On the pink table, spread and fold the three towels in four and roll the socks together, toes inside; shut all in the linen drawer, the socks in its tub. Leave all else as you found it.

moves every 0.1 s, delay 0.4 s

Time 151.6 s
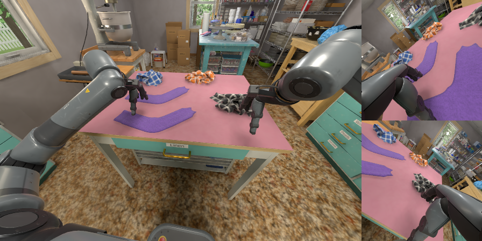C543 R555565327500600500515501599096t517487622i529606624m506607625r482607621e621550256 L451574362500600501484501401096t517513622i529394623m506393625r482393621e389574287 E509543

hold
R500498500 L500498500
R500494500e500494500 L500494500e500494500
R500489500e500488500 L500489500e500489499
R500484499e500484499 L500484499e500484499
R500480499e500480500 L500480499e500480500
R500475500e500477501 L500475500e500477501
R500473500e499476502 L500473500e500476502
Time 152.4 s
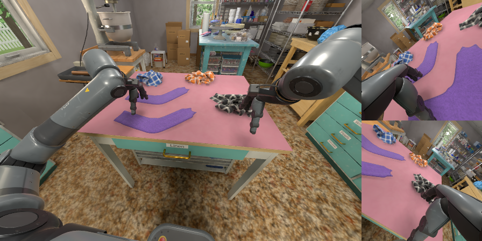C543 R555565327500600499515501599096t517487622i529606624m506607625r482607621e621550256 L451574362500600501484501401096t517513622i529394623m506393625r482393621e389574287 E509543

R500476500e500478501 L500476500e500478501
R500480500e500480500 L500479500e500480500
R500480500e500480500 L500480500e500480500
R500479500e500480500 L500480500e500480500
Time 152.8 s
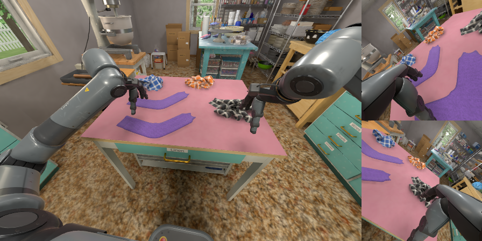C543 R555563327500600499515501599096t517487622i529606624m506607625r482607621e621549257 L451573362500600501484501401096t517513622i529394623m506393625r482393621e389574287 E509543

R500480500e500480500 L500481500e500480500
R500480500e500480500 L500480500e500480500
R500480500e500480500 L500479500e500480500
R500481500e500480500 L500480500e500480500
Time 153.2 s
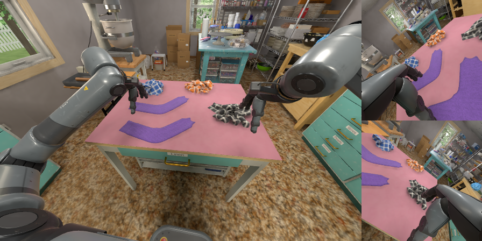C543 R555563327500600499515501599096t517487622i529606624m506607625r482607621e621549257 L451572362500600501484501401096t517513622i529394623m506393625r482393621e389574287 E509543

R500481500e500481500 L500481500e500481500
R500480500e500481500 L500481500e500481500
R500481500e500481500 L500481500e500481500
R500482500e500481499 L500482499e500482499
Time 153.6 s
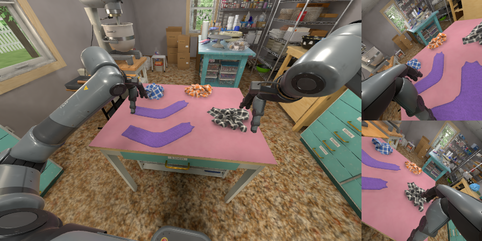C543 R555563327500600499515501599096t517487622i529606624m506607625r482607621e621549257 L451572362500600501484501401096t517513622i529394623m506393625r482393621e389573288 E509543

R500481500e500480500 L500481499e500480499
R500478499e500479500 L500478500e500478500
R500479499e500479499 L500479500e500479500
R500484500e501480499 L500483500e499481498
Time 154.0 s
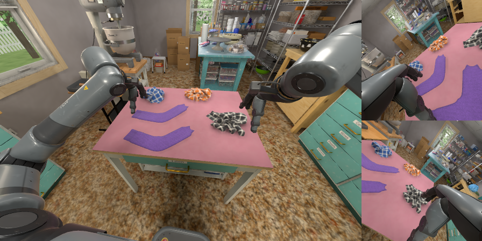C543 R555563327500600499515501599096t517487622i529606624m506607625r482607621e621549257 L451572362500600501484501401096t517513622i529394623m506393625r482393621e389574287 E509543

R500489500e501485498 L500489500e499485498
R500494500e500492499 L500495500e500493499
hold
hold
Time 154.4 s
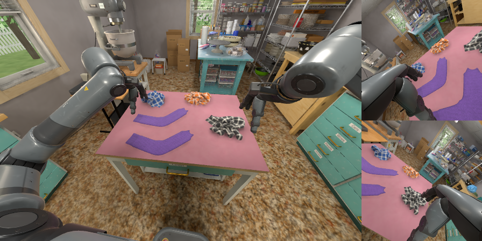C543 R555564327500600499515501599096t517487622i529606624m506607625r482607621e621550257 L451573362500600501484501401096t517513622i529394623m506393625r482393621e389574287 E509543

L500499500
hold
hold
E492505
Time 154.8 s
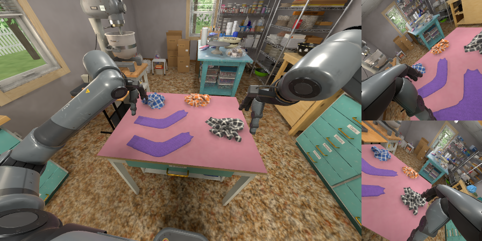C543 R555565327500600499515501599096t517487622i529606624m506607625r482607621e621550256 L451574362500600501484501401096t517513622i529394623m506393625r482393621e389574287 E509543

E476515
E463524
E465522
hold
hold
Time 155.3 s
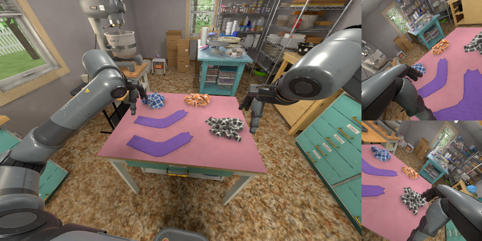C544 R554565328500600499513501599096t517487622i529606624m506607625r482607621e620550259 L448574362500600501486501401096t517513622i529394623m506393625r482393621e388574285 E508544

hold
hold
hold
hold
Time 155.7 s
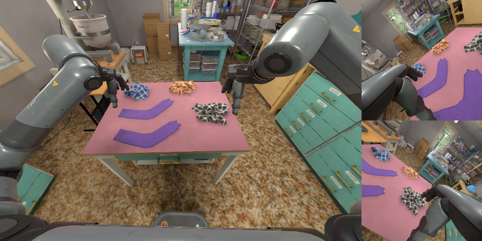C549 R540563336500600499500501600096t517487622i529606624m506607625r482607621e616548276 L431572355500600501499501400096t517513622i529394623m506393625r482393621e381572271 E500548

hold
B505500500
B517500500
R500501502 B533500499
B544500498
B550500498
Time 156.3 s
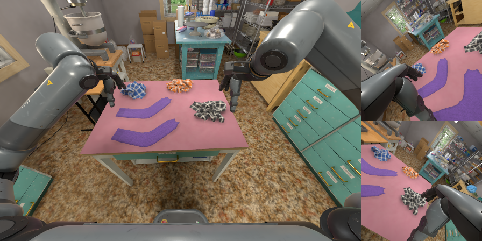C549 R540563337500600500500500600096t517487622i529606624m506607625r482607621e615548277 L431572355500600501500501400096t517513622i529394623m506393625r482393621e381572271 E500549

B548500498
B539500499
B526500499
hold
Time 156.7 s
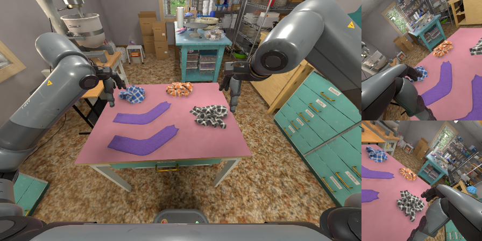C549 R540563336500600499500501600096t517487622i529606624m506607625r482607621e615548276 L431572355500600501500501400096t517513622i529394623m506393625r482393621e381572270 E500549

hold
hold
hold
hold
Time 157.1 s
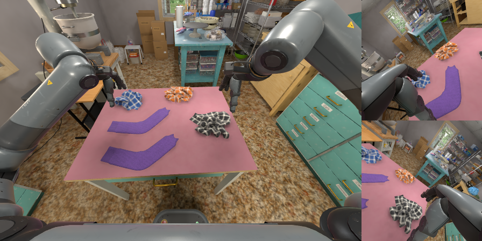C549 R540563336500600499500501600096t517487622i529606623m506607625r482607621e615548275 L431573355500600500499500400096t517513622i529394623m506393625r482393621e381572270 E500549

hold
hold
hold
E500502
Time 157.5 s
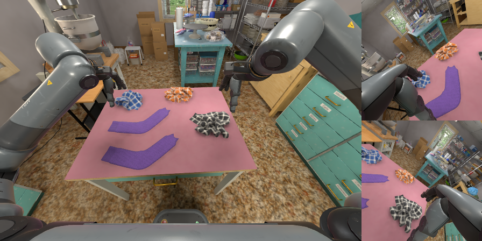C549 R540563337500600500500500600096t517487622i529606623m506607625r482607621e615548277 L431572355500600501500501400096t517513622i529394623m506393625r482393621e381572271 E500549

E500511
E500522
E500525
hold
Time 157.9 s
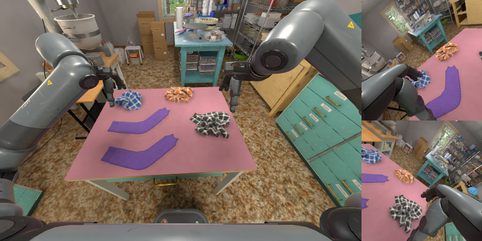C549 R540563337500600500500500600096t517487622i529606623m506607625r482607621e615548277 L431572355500600501500501400096t517513622i529394623m506393625r482393621e381572271 E500549

hold
hold
hold
hold
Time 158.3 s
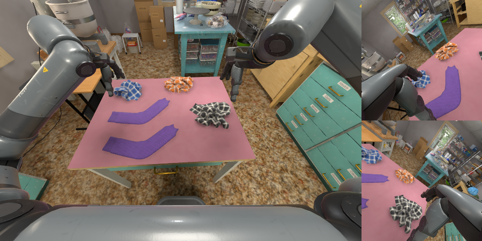C554 R540561338500600499500501600096t517487622i529606623m506607625r482607621e615546278 L431571357500600501499501400096t517513622i529394623m506393625r482393621e381571272 E500554

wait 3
R498502499499500502500
R494504496498501504500e501501499
R489507494497502507500e501498498
R484509491495502511500e500501498
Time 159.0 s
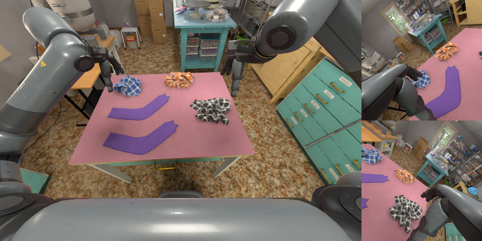C555 R540561338500600499500501600096t517487622i529606623m506607625r482607621e615546278 L431570357500600501499501400096t517513622i529394623m506393625r482393621e381571273 E500554

R480511487492503514500e501500497
R476513484490505517500e502501496
R473513481487508520500e503501495
R470512477483510523500e502501495
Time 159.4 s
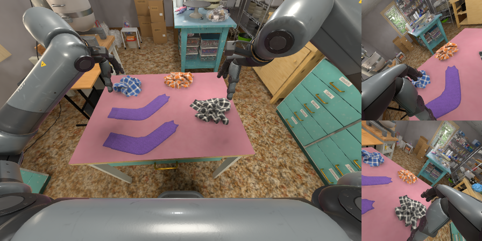C554 R534564335489599494502506600096t517487622i529606623m506607625r482607621e616547278 L431570357500600501499501400096t517513622i529394623m506393625r482393621e381571273 E500554

R468509474479512525500e503501494
R467506472475515526500e503500494
R467502473471519528500e503502493
R467497475466523529500e504503492
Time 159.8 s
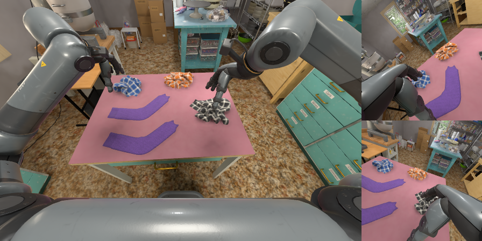C555 R521569326459589478508527596096t517487622i529606623m506607625r482607621e617547276 L431570357500600501499501400096t517513622i529394623m506393625r482393621e381571273 E500554

R469491479461526529500e504502492
R471485485456528530500e503503493
R474479494450531530500e502504494
R478474507445533530500e501504497
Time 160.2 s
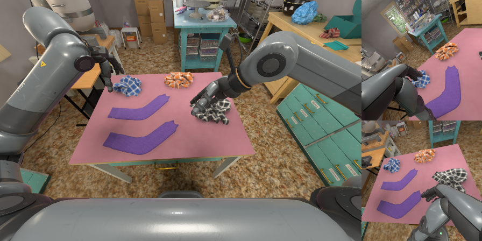C555 R505569314421550465512570571096t517487622i529606623m506607625r482607621e618547273 L431570357500600501499501400096t517513622i529394623m506393625r482393621e381571273 E500554

R482472521441535532500e500505499
R488472536439536533500e497511503
R495474548439535533500e496512506
R501482554441533532500e494514510
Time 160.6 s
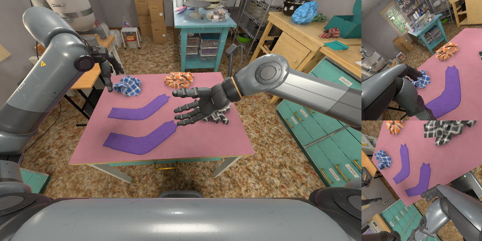C554 R493558312401490495490600500096t517487622i529606623m506607625r482607621e619549271 L431570357500600501499501400096t517513622i529394623m506393625r482393621e381571273 E500554

R504491556444531530500e491515514
R505501554447529528500
R505513549448528525500
R504523541450526522500e485512519
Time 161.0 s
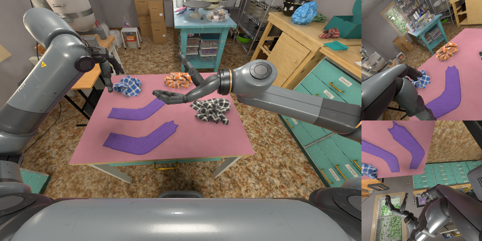C554 R490546335428475564433550444096t517487622i529606623m506607625r482607621e617553274 L431570357500600501499501400096t517513622i529394623m506393625r482393621e381571273 E500554

R502532531452524518500e484515518
R500540521454523515500e484513517
R498544511456522511500e483511517
R496544502459520508500e484508516
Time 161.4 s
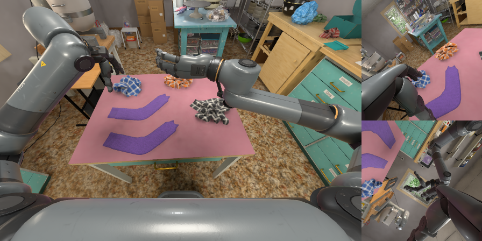C555 R494553357464521591408479468096t517487622i529606623m506607625r482607621e611558282 L431570357499600501499501400096t517513622i529394623m506393625r482393621e381571273 E500554

R495544492462518505500e485506514
R495540486465516502500e485505513
R495537482469514500500e486504512
R496532481473512498500e487503511
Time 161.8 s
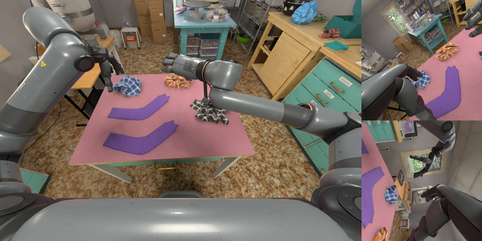C555 R493574362482573566412458522096t517487622i529606623m506607625r482607621e604563289 L431570357499600501499501400096t517513622i529394623m506393625r482393621e381571273 E500554

R497526481477510497500
R497521481481508497500
R498516483485507497500
R499511486489505497500
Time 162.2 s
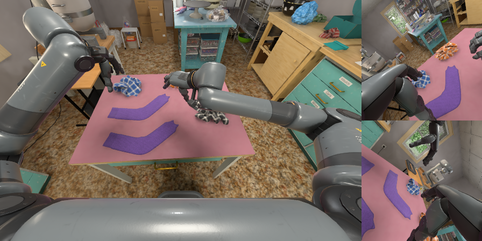C555 R492591354492596527421478557096t517487622i529606623m506607625r482607621e598565295 L431570357499600501499501400096t517513622i529394623m506393625r482393621e381571273 E500554

R500507491493503497500
R500504495496502499500
hold
hold
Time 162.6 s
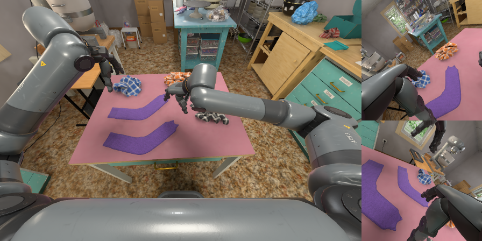C555 R491599346499600504427497568096t517487622i529606623m506607625r482607621e595566297 L431570357500600501499501400096t517513622i529394623m506393625r482393621e381571273 E500554

R500500500t500501500i500499500m500499500r500499500 L497502496500501500500t500499500i500501500m500501500r500501500
R499502500t500505501i500498501r500497500 L493506492500502500500t500498501i500502501m500503500r500503500
R498504500t500501500m500498500r500498500 L489509488500502500500t500495501i500503501m500502500r500503500
R497505500t500509502i499494501r500495500 L487511485500503500500t500496501i500504501m500502500r500502500
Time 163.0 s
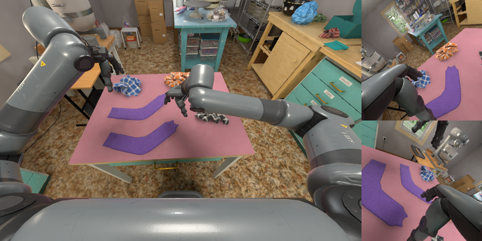C555 R491600344500600500428500570096t517487622i529606623m506607625r482607621e594566298 L431570357500600501499501400096t517513622i529394623m506393625r482393621e381571273 E500554

R497507500t500512503i499492502m500497500 L485514482500504500500t500495501r500504500
R497508500t500504501i500495500m500495500r500496500 L483517481499505500500t500491502i500505501m500502500r501506500
R497508499500499499500m500495500r500496500 L483518481499504500500t500497500i500504500m500505500r500504500
R497509500t500500499i500498499m500495500r500495500 L484519482500504500500t500496500i500504500m500505500r500505500
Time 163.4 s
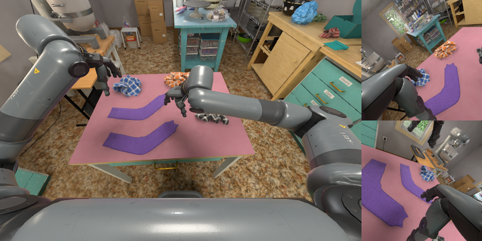C555 R490602344500600500428500569096t517491623i529602625m506605625r482603621e594567298 L426574352500600501496501400095t517508623i529398625m506395625r482396621e379573265 E500554

R497509500i500497500m500495500r500495500 L485520482500504500500i500503499m500505500r500504500
R497510500t500503500i500495500m500495500r500495500 L486520482500504500500t500496500i500504500m500505500r500505500
R497511500t500504500i500495500m500495500r500495500 L486522483499504500500t500496500i500504500m500505500r500505500
R497512500i500495500m500495500r500495500 L487523484499503500500t500496500i500505500m500505500r500505500
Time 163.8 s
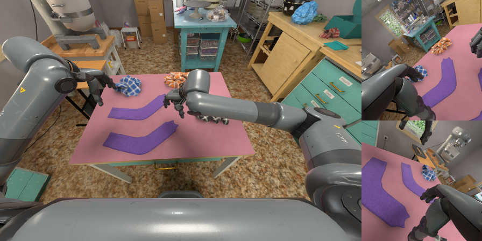C555 R489606344501600500428500569085t517497624i528597625m506600624r483598621e592569298 L419582344500600501489501401084t517502624i528403625m506400624r483402621e378579251 E500554

R497512500t500503500i500495500m500495500r500495500 L488524485500503500500t500496500i500504500m500505500r500505500
R497512500t500503500i499495500m500495500r500495500 L489525485500503500500t500496500i500504500m500505500r500505500
R497513499t500503500i500495500m500495500r500495500 L491526486499502500500t500496500i500505500m500505500r500505500
R497514499t500506500i500495500m500495500r500495500 L492526487499502500500t500494500m500507500r500505500
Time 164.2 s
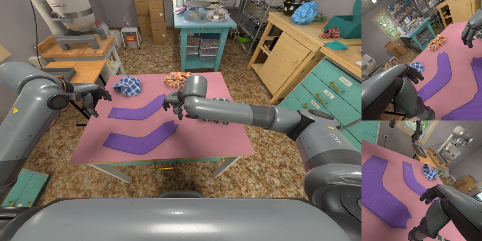C555 R488611344501600500428500569074t517501624i528591625m506593624r483591621e591571298 L413592336500600500483500401074t517498624i528409625m506406624r483408621e379585237 E500554

R498514500t499509500i500495500m500495500r500495500 L493527488500502500500t499496500i500505500m500505500r500505500
R498515500t499510500i500495500m500493500r500495500 L495528489t499494500i500505500m500507500r500505500
R497515500t500508500i500495500m500495500r500495500 L498529490500501500500t500497500i500505500r500505500
R497515500t500503500i500495500m500495500r500495500 L499530492t500494500i500505500m500505500r500505500
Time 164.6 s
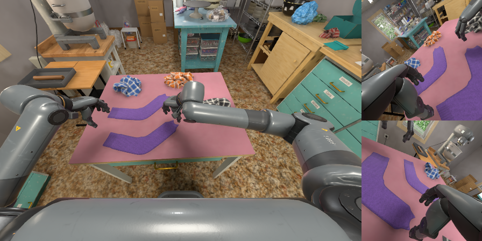C554 R486616344500600500428500569064t517505624i527584625m506587624r484585621e589574297 L408603330500600500479500402063t517493624i527414625m506413624r484415621e383588225 E500554

R498516500t500503500i500495500m500495500r500495500 L499531493t500497500i500505500m500505500r500505500
R498516499t500503500i500495500m500495500r500495500 L500530494t500496500i500505500m500505500r500505500
R498514500t500504500m500495500 L501527495t500496500i500505500m500505500r500504500
R498513500t500504500i500498500m500496500r500497500e498503499 L501523496t500496500i500504500m500504500r500503500
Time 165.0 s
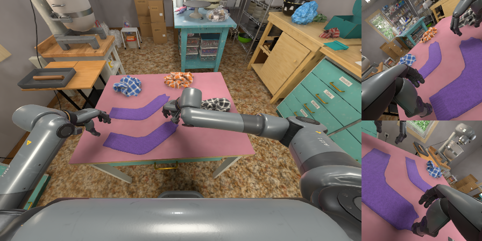C554 R485623344500600500428500569048t517515624i526578625m506580625r485579621e588578296 L407616326500600500477500403051t517487624i527420625m506420625r485421621e387591217 E500554

R499510500t500504499i500498500m500499500 L500518498t500496500m500503500
R500507500t501511498i499493499m500497499 L500512499t500496500i500503500
Rt500503500i500498500m500499500 L500506499t501489498i499507499m500503499
Rt500498500i500502500 Lt500499500i500500499m500501500
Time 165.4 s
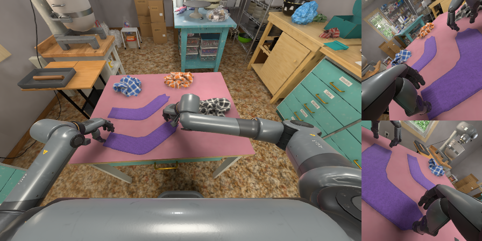C555 R484630344500600500428500569039t517519624i526573625m506574624r485574621e587580295 L407628324500600500478500403040t517483624i526426625m506426625r485426621e391593212 E500554

Li500498500m500499500
hold
R500500500 L500500500m500499500
R500503500 L500503500
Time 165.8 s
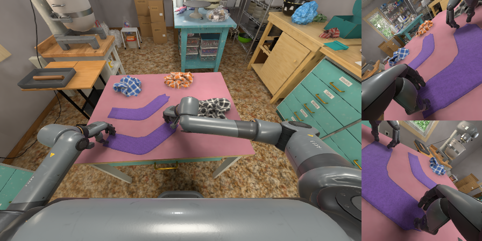C555 R484631344500600500428500569031t517524623i526570624m506573624r485573621e586581295 L407632323500600500478500403029t517475623i526431624m506429624r485427621e392593212 E500554

R500506500 L500506500
R500508500 L500508500
R500508500 L501508500
R500508499 L501508500
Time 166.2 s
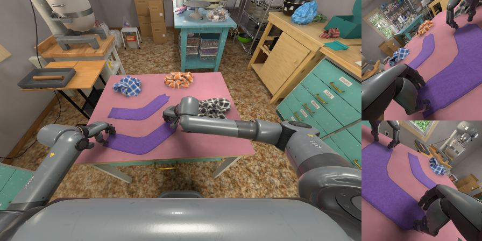C555 R484632344500600500428500569035t517521623i526573624m506573624r485573621e586581295 L407632323500600500478500403035t517479624i526428625m506427624r485427621e392593212 E500554

R500507499 L500507500
R500506500 L500505500
R501505500 L500505499
R501505500
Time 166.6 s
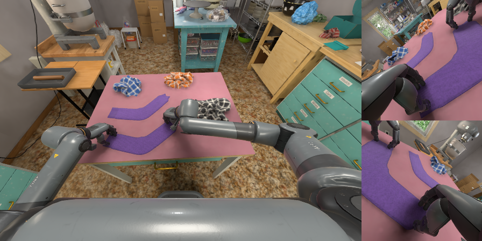C555 R484635344500600500428500569035t517521623i526573624m506573624r485573621e586583294 L407636323500600500478500403035t517479624i526428625m506427624r485427621e393594211 E500554

L500504500m500500501
Rt500500501i500500501
Li500498501
R501504500
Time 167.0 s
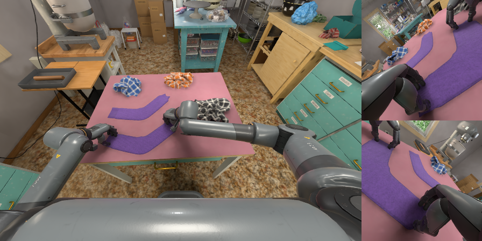C554 R483636345500600501428499569035t517521623i526573624m506573624r485573621e586584294 L407636324500600501478501403035t517479624i526428624m506427624r485427621e393594212 E500554

L499503500t501500500
Li500497500
hold
Lm500499500
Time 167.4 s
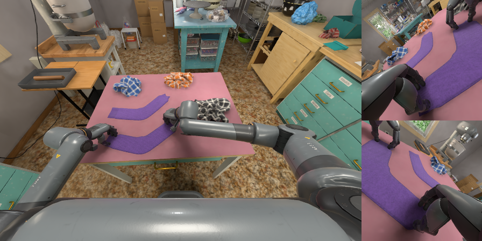C554 R483636345500600501428499569035t517521624i526572625m506573624r485573621e586583294 L407636324500600501477501403034t516479624i526429625m506428625r485427621e393594212 E500554

Rt500500499
Ri500501500
hold
Rt500502500i500498500m500498500r500498500 Lt500498500i500502500m500502500r500503500
Rt500506499i500495499r501494500 L500504500t501493499i500503500r501506500
Rt501514497i499491498m500496499 Lt501485497i499507499m500504499
Rt502520495i499487497m500495498r500495500 Lt502480495i499511498m500505499r500504500
Rt502518495i499487497m500494498r500497500 L499503499t502482495i499512497m500506498r500503500
Rt501514496i499489498m500494499r500497500 Li499510498m500505499r500503500
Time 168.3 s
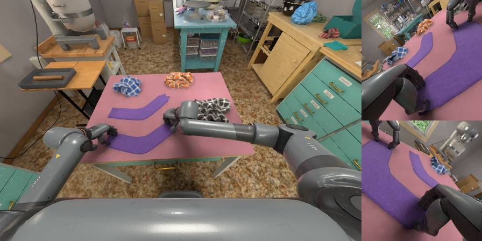C554 R483636345499600501428499569032t517523623i526572625m506571624r485570621e586584294 L407636324500600501477501403033t517478624i526428625m506428624r485430621e393594212 E500554

Rt500504499i500495499r500496500 L500503499t500497500i500504499m500504500r500503500
R501503500t499498502i500498500m500498501r500496500 Lt499504502i500500501m500502501r500503500
R501504500t499495502i500499500r500496500 L500503499t499506503i500499501r500503500
Rt499493503i500500501m500500501r500497500 Lt499507503i500498501r500503500
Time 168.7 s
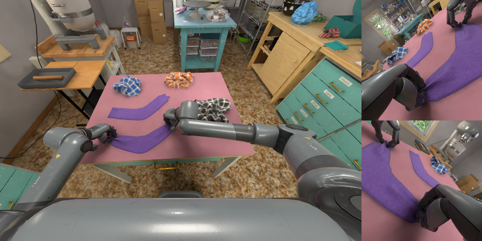C554 R484636344500600500428499569003t519543618i525559622m506565622r486565621e586584294 L407636324500600501478501403004t519457618i525439622m506434623r486435621e393594211 E500554

Rr500497500 Lr500503500
Rt500495502i500502501m500501501r500501500 L500504499t499505501i500497501m500500501r500501500
Rt500494502i500504501r500503500 Lt499507502i500497502r500497500
Rt499493502i500505502m500501501r500505500 Lt499507502m500501501
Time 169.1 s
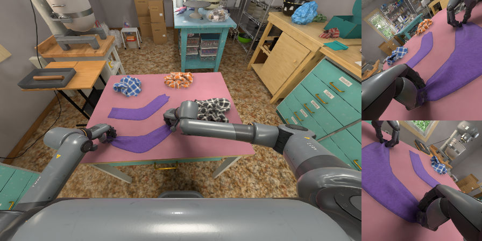C554 R483636345500600501428499569005t518539620i525559623m506563623r486560621e586584294 L407636324500600501478501403008t518462621i525440623m506436623r486438621e393594212 E500554

Rt499495502i500503502m500500501r500501500 Lt499504501i500498501r500499500
R501505500t500499501i500502501m500501501r500497500 Lt500499500i500500501m500500501r500504500
Rt501508498i500498499m500498499r500495500 Lt501489497i500505498m500502499
R501505500t501514496i500495498m500496499 L499504499t502482494i499509497m500505498
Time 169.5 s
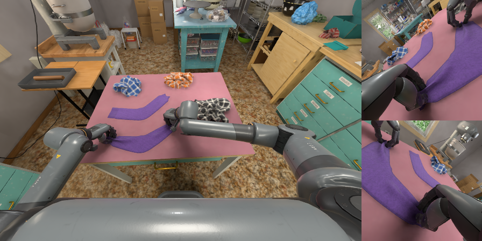C554 R483636345500600501428499569009t517536622i525560623m506563624r486562621e585584294 L407636324500600501478501403013t517467623i525439624m506436624r486437621e393594212 E500554

Rt501514495i500494498 Lt502481493i499510496m500506498r500502500
R501503500t502516493i499491497m500495498r500499500 Lt502482492i499511496m500506498
Rt502518492i499488496m500495498r500498500 Lt503480490i499513495m500505498
R501504500t503521490i499486495m500494498 Lt504478489i499515494m500505498r500501500
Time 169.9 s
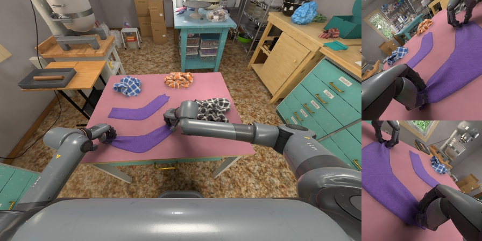C554 R483636345500600500428500569003t518541621i525558623m506561623r486559621e585584294 L407636324500600501478501403002t517459621i525442623m506438623r486441621e393594212 E500554

Rt504521489i499485494m500494498 Lt504478489i499516494r500502500
R501505500t504520490i499485494m500494498r500498500 L500504500m500505499
Ri499484494m500493498 Lt504478489
Rt504522489 Lt504477488i499517493m500506498r500501500
Rt504522488i499483493m500493497r500499500 Lt504476488i499518493m500506498r500501500
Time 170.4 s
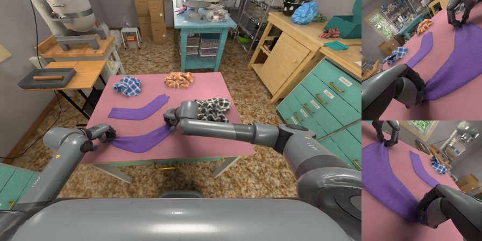C554 R483636345500600501428499569000t517546620i525558623m506558623r487556621e585584294 L407636324500600501478501403000t517456620i525442623m506442622r487443621e393594211 E500554

R501505500t504523488m500492497r500499500 L499503500
Ri499483493 Lr500501500
Rr500499500 L500504500t504475487i498519492m500507497r500502500
R501504500
Rt504524488i499482493r500499500
hold
Rt505524487m500492496r500499500
R501505500t505525487i498482492m500491496r500499500
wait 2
R501501500 L499499501
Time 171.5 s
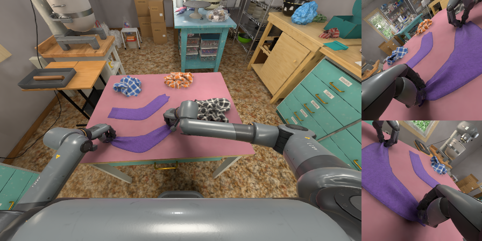C554 R483636345500600501428499569000t517546621i524557624m506557624r487552621e585584294 L407636324500600501478501403000t517456621i524442624m506443623r487446621e393594212 E500554

R500495500500500500500i498481492 L499494501
R499487502t505525486r500499500 L500486503499499501500
R499480503501499501500 L500479503
R499477505502499502500m500490496 L500476504
R498475508502499502500 L500475507500499500500
R497477512502499502500 L499477510
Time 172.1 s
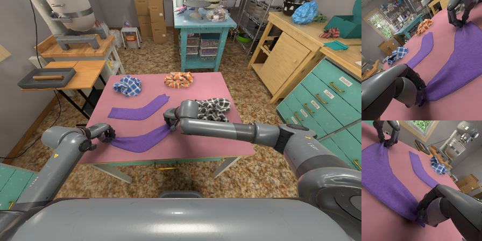C555 R483633344499600501428499569000t516546621i524557624m506557624r487552621e586582294 L407633324500600500478500402000t516456621i524442624m506443623r487446621e392594212 E500554

R497480517501499502500t505526486 L499480512499498500500
R498483520501499502500 L499483513
R498485522502499502500 L499485514500499500500
R499487523502498501500 L500487515500499500500
